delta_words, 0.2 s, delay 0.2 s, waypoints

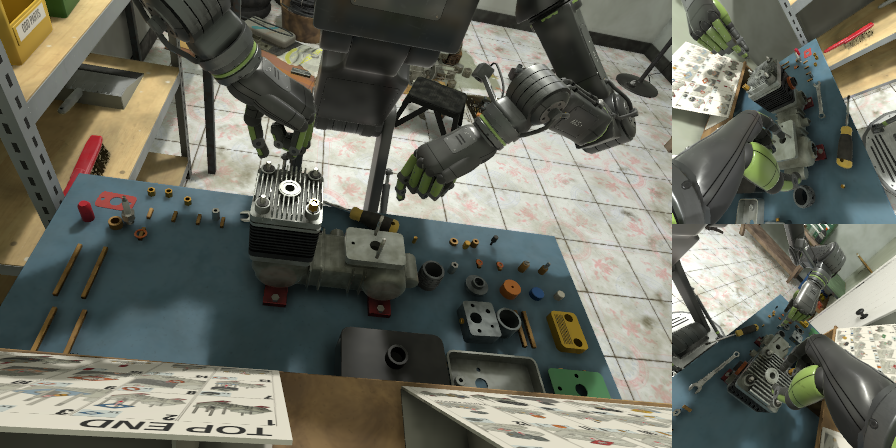R -9 391 469, 0 100 0, 99 0 12, 12, tips 15 27 124, 15 66 125, 7 43 74, -10 40 66, -21 39 59. L 233 480 519, 0 100 0, 95 0 30, 39, tips 15 -10 124, 15 -84 125, 7 -43 74, -10 -40 66, -21 -39 60. Base. Camera 662, 13 74 66, 98 -18 0

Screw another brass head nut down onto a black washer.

R left 81 away 62 cw 13 close 1t501500500i501500500m500500500r500500499l501500499 L right 0 tipaway 0 close 1t500501501i500500500m500500499r500500499l500500499 B500500500
